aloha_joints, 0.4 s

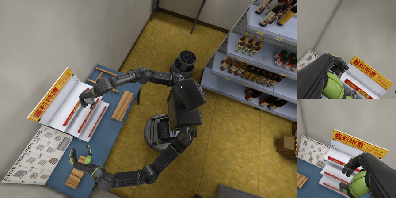R joints 119 -6 -78 32 74 -84 67, 647 34 613, 14 34 -93, 93 -37 1, 22, tips 15 28 124, 24 65 126, 6 65 126, -10 40 66, -21 39 60. L joints 70 41 -21 70 87 -57 47, 663 272 587, 29 -92 -25, -96 -27 -13, 56, tips 15 -11 124, 21 -82 125, 4 -82 125, -12 -83 121, -27 -85 109. Torso joints 451. Base. Camera 358 328 1394, -8 -40 -91, -100 4 8
[1.227, 0.714, -0.367, 1.229, 1.514, -0.998, 0.814, 0.58, 0.015, -0.011, 0.124, 0.021, -0.082, 0.125, 0.004, -0.082, 0.125, -0.012, -0.083, 0.121, -0.027, -0.085, 0.109, 2.076, -0.097, -1.357, 0.554, 1.290, -1.460, 1.163, 0.22, 0.015, 0.028, 0.124, 0.024, 0.065, 0.126, 0.006, 0.065, 0.126, -0.010, 0.040, 0.066, -0.021, 0.039, 0.060, 0.451, 0.000, 0.000, 0.000]

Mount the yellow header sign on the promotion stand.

[1.229, 0.712, -0.368, 1.226, 1.513, -0.998, 0.812, 0.58, 0.015, -0.011, 0.124, 0.021, -0.082, 0.125, 0.004, -0.082, 0.125, -0.012, -0.083, 0.121, -0.027, -0.085, 0.109, 2.075, -0.098, -1.357, 0.550, 1.290, -1.460, 1.160, 0.22, 0.015, 0.028, 0.124, 0.024, 0.065, 0.126, 0.006, 0.065, 0.126, -0.010, 0.040, 0.066, -0.022, 0.039, 0.059, 0.451, 0.000, 0.000, 0.000]
